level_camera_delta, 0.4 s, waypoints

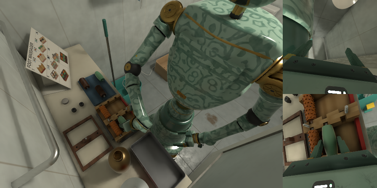R -54 800 322, -49 81 32, 77 22 60, 47. L 317 971 285, -75 64 16, -48 -36 -80, 110. Base. Camera 1606, 5 83 56, 100 -6 0

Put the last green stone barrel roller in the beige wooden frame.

R494448527500500499500 L500500500 B500500500
